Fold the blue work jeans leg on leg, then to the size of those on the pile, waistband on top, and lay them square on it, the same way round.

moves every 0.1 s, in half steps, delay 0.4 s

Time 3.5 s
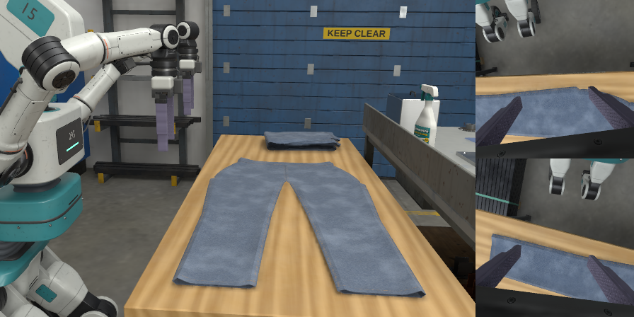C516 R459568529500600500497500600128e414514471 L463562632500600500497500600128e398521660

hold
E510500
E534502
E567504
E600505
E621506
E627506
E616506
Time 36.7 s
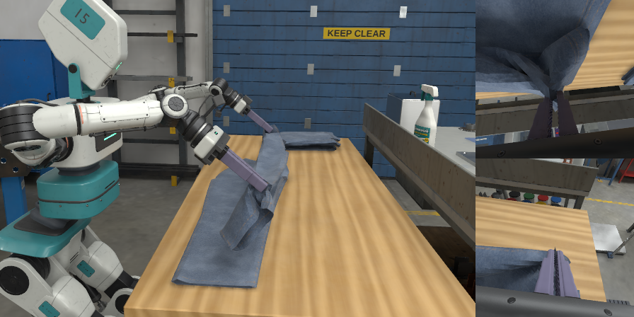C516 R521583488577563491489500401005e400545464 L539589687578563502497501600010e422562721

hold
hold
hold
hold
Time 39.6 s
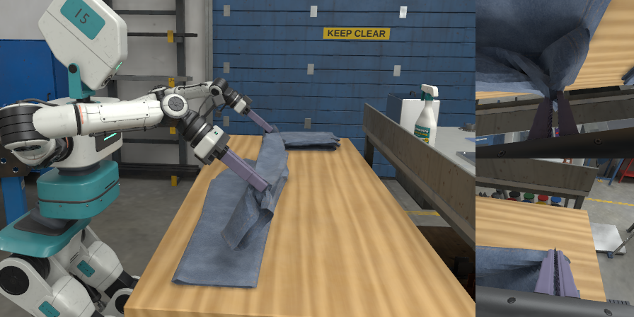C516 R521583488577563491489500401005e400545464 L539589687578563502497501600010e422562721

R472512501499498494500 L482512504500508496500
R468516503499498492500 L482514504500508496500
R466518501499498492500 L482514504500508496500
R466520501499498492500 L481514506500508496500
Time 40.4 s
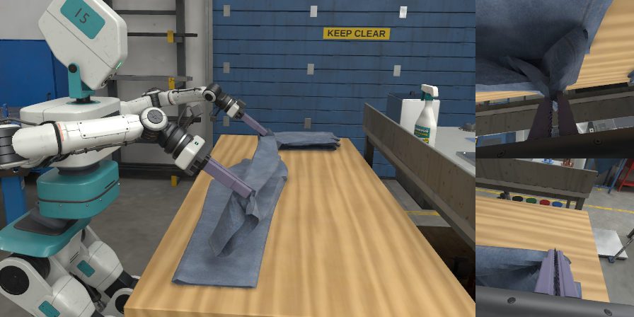C516 R511587489582557493491500400005e390555458 L533593688580559495506500600010e413566725

R468524501499498490500 L482520504499508494500
R470524501499498490500 L484520506499506494500
R472522501499498490500 L484518504500506496500
R474524501499498492500 L484518504500506496500
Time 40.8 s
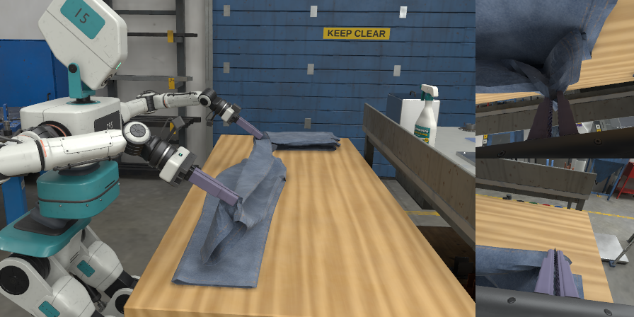C516 R504592490586551494493500400005e382563455 L529597689582557489513500599010e407569727

R476522502499498492500 L486518505500504496500
R480520500499498492500 L488516505500504496500
R484518500499500494500 L490514503500502496500
R486516499499500494500 L494512503500502496500
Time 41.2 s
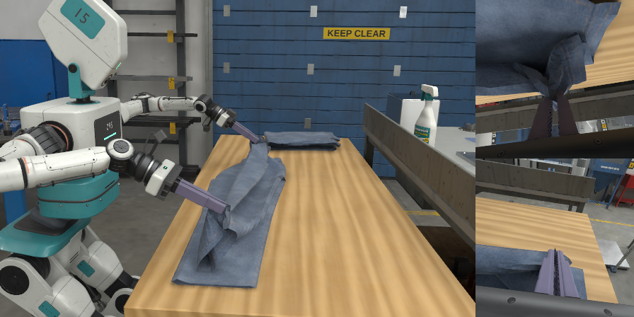C516 R497597490590544495494500400005e373571454 L526601689583553485518500598010e400571728

R492510499 L496506502
hold
hold
hold
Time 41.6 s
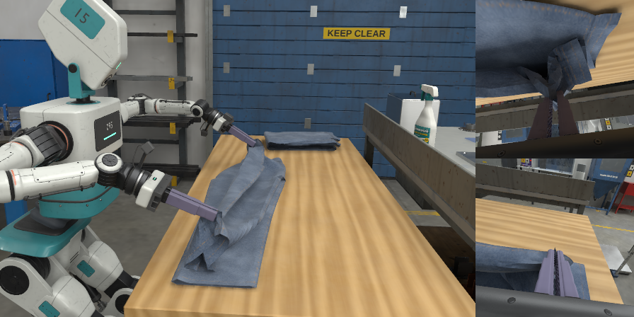C516 R493602491592539496495500400005e366576455 L523605690584551482521500598010e396572729

hold
hold
hold
hold
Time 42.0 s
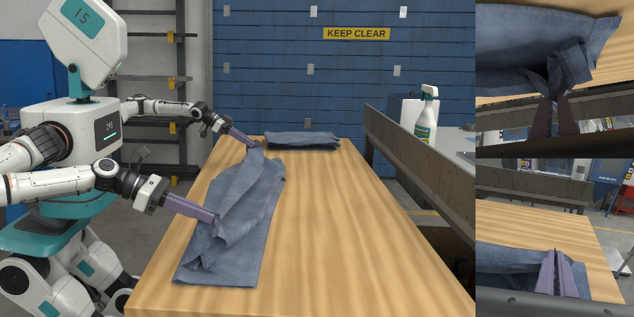C516 R492603491593537496495501400005e364577455 L522605690585550481522500598010e395573729

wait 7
Re502492498
hold
Re502488498
R500498498
Re500488500 Le500500500
hold
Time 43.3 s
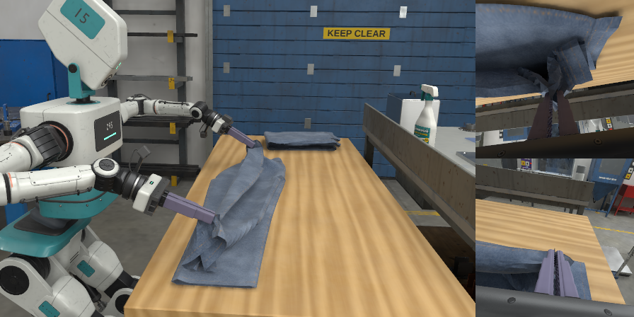C516 R492603491593537496495501400005e364576455 L522605690585550481522500598010e395573729

Re500488500 Le500502500
hold
hold
hold
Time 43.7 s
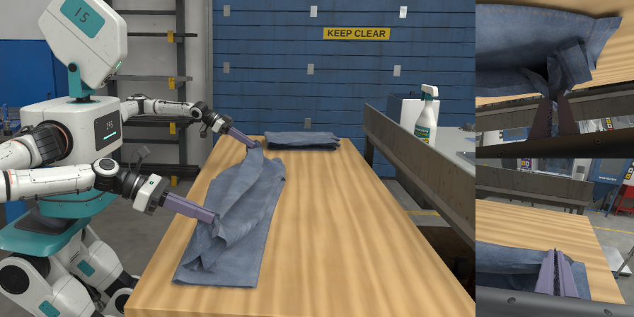C516 R492603491593537496495501400005e364574455 L522605690585550481522501598010e395572729

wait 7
R504490500498500498500 L504496502
R510480497500500496500 L506490501500498498500
R514474497499500494500 L508486501500498496500
R516470496499500492500 L508484501499498494500
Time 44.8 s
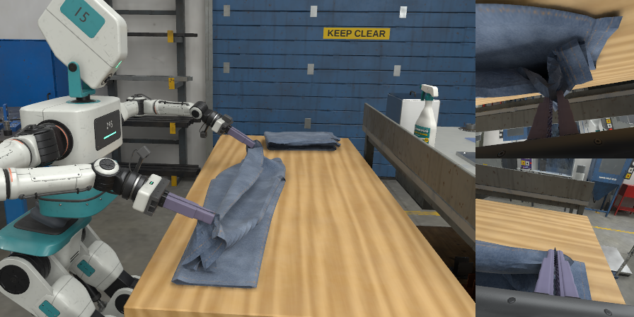C516 R492603491593537496495501400005e365572455 L522605690585550481522501598010e395572729

R520466496499500490500 L510482501499496494500
R524466496499500490500e514500497 L512480501499496494500
R526466495499500490500e518500498 L514480501499498494500
R528466495499500490500e520500498 L516480502499498492500
